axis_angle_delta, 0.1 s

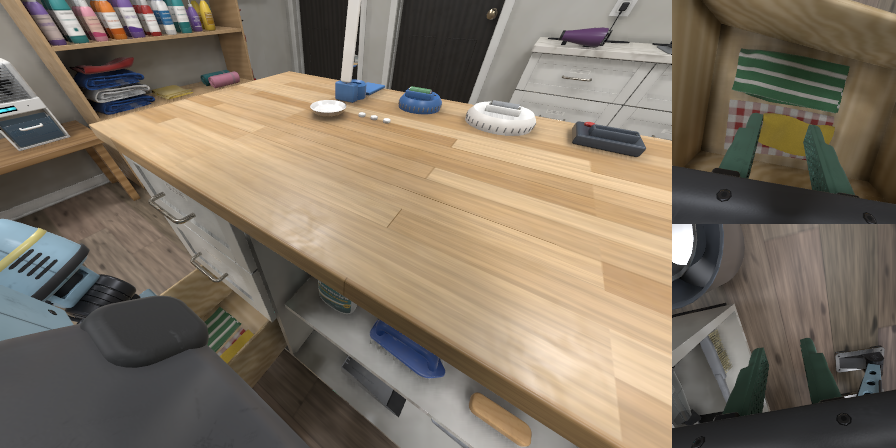R 240 -459 499, 0 -1 -100, -100 0 0, 31. L 203 563 444, 2 24 -97, 100 0 2, 40. Base. Head 35 44. Camera 266 47 1041, 59 41 -69, 57 -82 0

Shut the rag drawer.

right position: 0.0 0.0 0.0
left position: -0.7 0.0 0.0; rotation: -0.96 -0.22 -0.18 2.7; gripper: 3.3
base: 0.0 0.0 0.0
head: 0.1 0.0
